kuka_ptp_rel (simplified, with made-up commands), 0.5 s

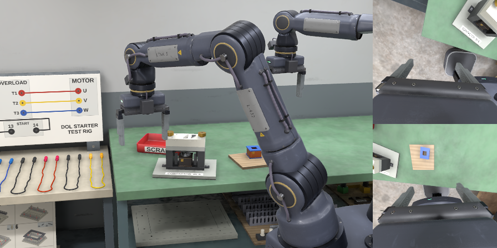R joints -45 31 -14 69 -10 92 33, 444 -11 237, 0 0 -100, 0 -100 0, 110. L joints 22 10 -3 81 -18 81 -23, 397 460 170, 0 0 -100, 0 -100 0, 110. Torso joints 437. Base. Camera -784 837 577, 88 -37 -29, -39 -92 0

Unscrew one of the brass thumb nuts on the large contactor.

R: PTP_REL {A1 -0.06, A2 -0.01, A3 0.01, A4 -0.02, A5 -0.01, A6 0.02, A7 0.05}
L: PTP_REL {A1 0.01, A2 -0.21, A3 -0.01, A4 0.21, A5 0.01, A6 -0.03, A7 -0.02}
SET_base({forward 23.3, left 20.1, turn_left -13.97})
